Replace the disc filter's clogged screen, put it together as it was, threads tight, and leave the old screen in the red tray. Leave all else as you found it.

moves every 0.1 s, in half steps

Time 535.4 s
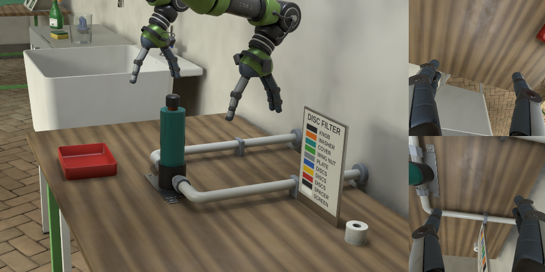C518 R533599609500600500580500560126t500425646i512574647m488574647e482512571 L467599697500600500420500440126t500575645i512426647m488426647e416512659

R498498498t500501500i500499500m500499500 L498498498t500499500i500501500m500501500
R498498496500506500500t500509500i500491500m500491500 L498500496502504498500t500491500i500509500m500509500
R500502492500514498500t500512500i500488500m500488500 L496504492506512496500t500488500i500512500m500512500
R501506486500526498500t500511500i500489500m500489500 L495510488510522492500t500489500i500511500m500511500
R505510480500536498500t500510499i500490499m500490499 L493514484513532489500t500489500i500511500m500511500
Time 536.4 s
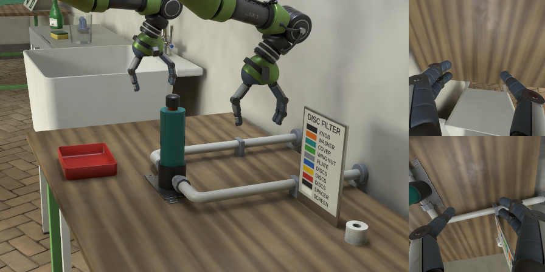C518 R536602603502600498598499520081t500450646i512549647m488549647e484514565 L466603692515598512404517476088t500552646i512448647m488448647e404526646

R507502474498548500500t500503500i500496500m500496500 L485500473515544489500t500499500i500501500m500501500
R505498472498548502500t500504500 L485494471515544489500t500485499i500511500m500511500
R505496472498548502500t500507499i500494500m500494500 L482492469516544491500t500501500i500500499m500500499
R503494470498548502500t500519497i500486499m500486499 L480488467516544491500t500491500i500509500m500509500
R503492470498548502500t500506500i500495500m500495500 L478486465516544491500t500507500i500496500m500496500
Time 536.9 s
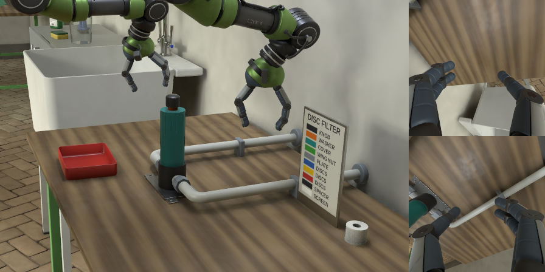C518 R538602597499600496599500484055t500465644i512537646m488537646e483517559 L463602686527595516404525511075t500546646i512454647m488454647e391534635

R502490468498548502500t500495500i500503500m500503500 L478484465516544491500t500504499i500497500m500497500
R500488466498548502500t500489501 L476482465516542491500
R498486466498548502500 L476480465516544491500
R498486466498548502500 L474478465516544491500
R496486466498546502500 L476476463516544491500
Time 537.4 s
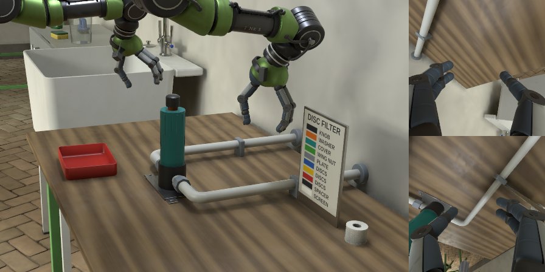C518 R538600590496600495587501450069t500456645i512543647m488543647e479523552 L459598679538591516415528544084t500551645i512450647m488450647e376538625

R498484466498546502500 L474476463516544491500
R496484464496548502500 L474476463516544491500
R496482464496548502500 L474476463516544493500
R494480464498548502500 L474474463514544493500
R494480464498548502500 L474474463514544491500
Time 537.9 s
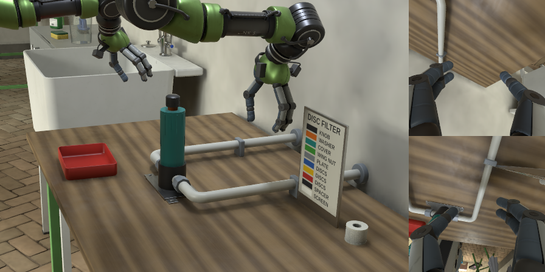C518 R538597582492600495564502423070t500456645i512543647m488543647e473528545 L454593671547588511436525572084t500551645i512450647m488450647e361539618

R496480464498548502500 L474472463516544491500
R496480464498548502500 L472472461516544491500
R494480464498548502500 L472472461516544491500
R494480464498548502500 L472472461516544491500
R492480464498546502500 L474472461516544491500
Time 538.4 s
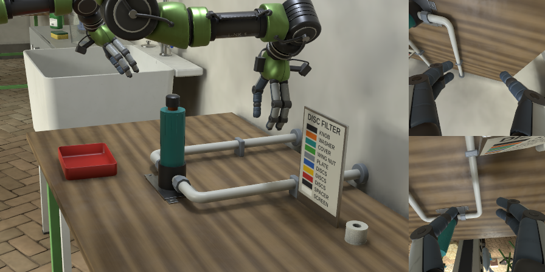C518 R537593575489599497532501405070t500456645i512543647m488543647e466532540 L449587662555584504464519592084t500551645i512450647m488450647e345538612

R492480462498548502500 L474472459516542491500
R492478462498548502500 L474472459516542493500
R492478462498548502500 L474472459518542493500
R492478464500546502500 L474470459518544491500
R494478464500546502500 L474470457518544491500
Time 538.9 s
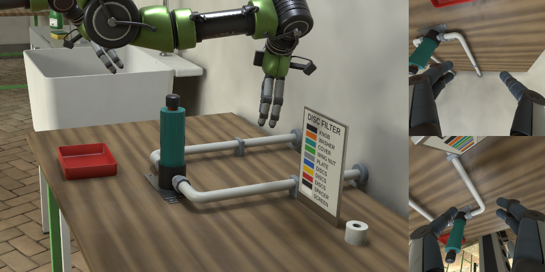C518 R536588567487599501497501400070t500456645i512543647m488543647e458535536 L444581653559580496496508600084t500551645i512450647m488450647e332533607

R492482468500542502500 L476474463516538491500
R495484474498534500500 L480478469514530493500
R495490482498522500500 L487486481508520496500
L491494488504510498500
R498498496500504500500 L496498496
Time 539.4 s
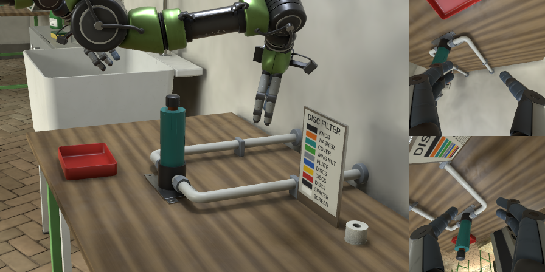C518 R535586563487599503478500403070t500456645i512543647m488543647e453536534 L441577648561579491514500599084t500551645i512450647m488450647e324530604

hold
L498498500
hold
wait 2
R496496498 L496500498
hold
